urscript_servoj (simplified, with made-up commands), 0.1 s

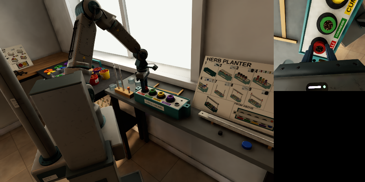R joints 31 33 -30 119 28 35 48, 307 -361 93, 0 0 -100, -79 62 0, 35. Torso joints 569. Base. Camera -617 -125 624, 85 -17 -50, -27 -95 -14
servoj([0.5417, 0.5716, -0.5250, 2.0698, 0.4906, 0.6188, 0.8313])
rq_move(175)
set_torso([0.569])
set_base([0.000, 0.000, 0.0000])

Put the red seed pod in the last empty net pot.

servoj([0.5361, 0.5781, -0.5295, 2.0641, 0.4853, 0.6261, 0.8390])
rq_move(149)
set_base([0.000, 0.000, -0.0001])
